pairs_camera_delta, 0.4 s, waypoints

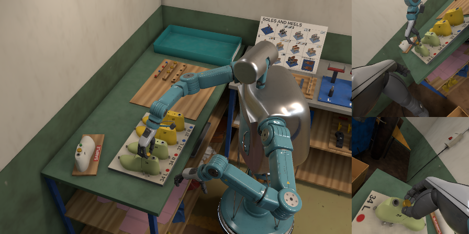R -131 172 1754, 3 74 67, -68 50 -53, 17, tips 15 30 125, 25 62 126, 6 62 125. L 66 287 1536, 3 74 68, 91 26 -32, 96, tips 15 12 123, 21 -106 124, 4 -106 125. Base. Camera 2246, -3 -74 -67

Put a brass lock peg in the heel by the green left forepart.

R: position x=+1 y=+0 z=+0 rotation rx=+0.1 ry=+0.1 rz=+0.1 grip=+12 thumb thumb_x=+1 thumb_y=-6 thumb_z=+0 index index_x=-1 index_y=+7 index_z=+0 middle middle_x=+0 middle_y=+7 middle_z=+1 | L: position x=+0 y=+0 z=+0 rotation rx=+0.0 ry=-0.1 rz=+0.1 thumb thumb_x=+0 thumb_y=+0 thumb_z=+0 index index_x=+0 index_y=+0 index_z=+0 middle middle_x=+0 middle_y=+0 middle_z=+0 | base forward=+0 left=+0 turn_left=+0.0
